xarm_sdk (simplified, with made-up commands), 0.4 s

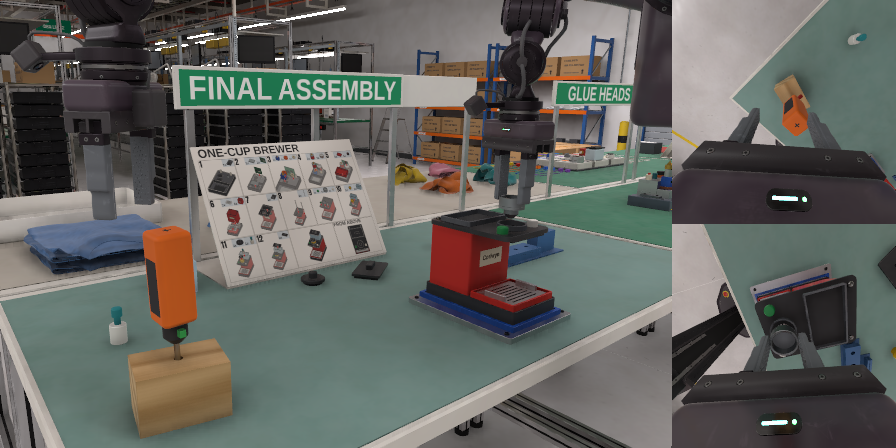R 312 -29 216, 0 0 -100, 91 -42 0, 41. L 522 542 264, 0 0 -100, 48 -88 0, 69. Base. Camera 4 858 374, 59 -77 -23, -79 -61 1
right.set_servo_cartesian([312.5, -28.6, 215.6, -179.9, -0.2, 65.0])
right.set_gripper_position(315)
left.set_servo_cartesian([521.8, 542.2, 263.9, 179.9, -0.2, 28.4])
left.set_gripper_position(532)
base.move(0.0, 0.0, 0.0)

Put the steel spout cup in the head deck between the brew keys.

right.set_servo_cartesian([309.1, -28.7, 198.4, -184.8, -0.9, 65.1])
right.set_gripper_position(248)
left.set_servo_cartesian([521.7, 542.3, 263.9, 179.9, -0.2, 28.4])
base.move(0.0, -0.1, 0.0)
